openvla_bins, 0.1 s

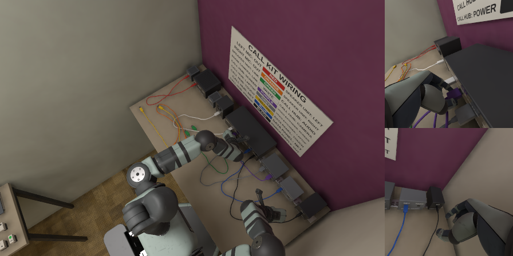R 369 366 1124, 15 20 97, 97 15 -18, 17, tips 12 19 104, 13 60 105, 6 37 63, -8 34 56. L 237 41 1460, 47 6 88, 60 70 -37, 6, tips 8 -27 103, 13 -54 105, 6 -38 52, -9 -36 47. Base. Camera 1411, -9 -42 -91

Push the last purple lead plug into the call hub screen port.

128 128 128 128 128 128 53 128 128 128 128 128 128 128 128 128 128 128 128 128 128 128 128 128 128 0 128 128 128 128 128 128 128 128 128 128 128 128 128 128 128
